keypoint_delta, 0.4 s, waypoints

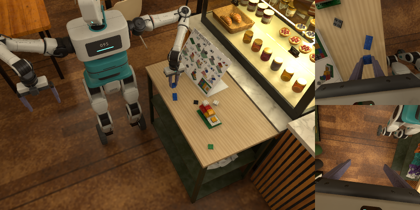R -593 996 764, 0 100 0, 92 0 39, 128. L 86 1290 1150, 0 100 0, -93 0 -37, 31. Base. Camera 2146, -1 80 60, 100 2 0

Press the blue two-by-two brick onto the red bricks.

R500500500 L608450398511501502492501497 B500500500
